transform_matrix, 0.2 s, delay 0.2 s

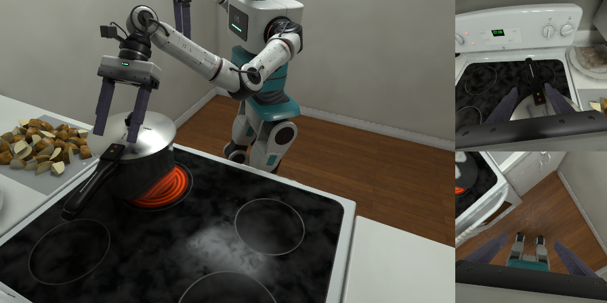R 371 30 276, 0 0 -100, 0 -100 0, 128. L 643 547 226, 40 53 -75, 80 -60 0, 74. Camera 594 1131 599, -28 -74 -62, -94 33 2
right matrix: 1.000 0.000 -0.001 0.371 0.000 -1.000 0.001 0.030 -0.001 -0.001 -1.000 0.276; gripper: 0.128
left matrix: 0.450 0.797 0.402 0.643 0.594 -0.603 0.532 0.547 0.666 -0.001 -0.746 0.226; gripper: 0.074

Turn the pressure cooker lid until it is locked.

left matrix: 0.453 0.799 0.395 0.615 0.599 -0.601 0.529 0.531 0.660 -0.003 -0.751 0.253
